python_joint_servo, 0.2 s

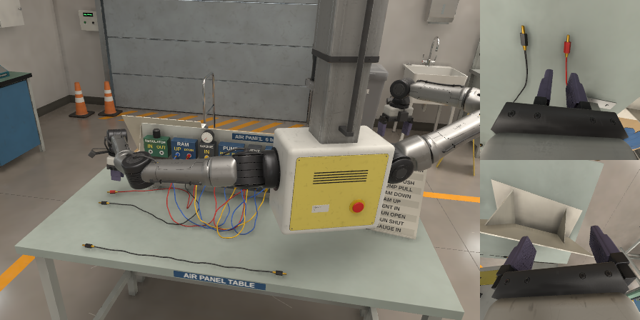R joints 8 114 8 127 119 -88 37, 326 -402 328, 0 0 -100, 0 -100 0, 94. L joints 63 66 -55 54 71 -88 61, 511 701 94, 2 10 -99, 97 -24 -1, 26. Torso joints 326. Base. Camera -921 419 828, 89 -15 -43, -15 -99 3
right.servo_j([0.141, 1.995, 0.145, 2.214, 2.081, -1.543, 0.638])
right.gripper.move(0.094)
left.servo_j([1.092, 1.154, -0.967, 0.938, 1.233, -1.544, 1.057])
left.gripper.move(0.026)
torso.move(0.326)
base.move(0.000, 0.000, 0.000)

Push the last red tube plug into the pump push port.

right.servo_j([0.144, 1.994, 0.144, 2.215, 2.081, -1.544, 0.638])
left.servo_j([1.129, 1.073, -0.971, 0.760, 1.181, -1.510, 1.075])
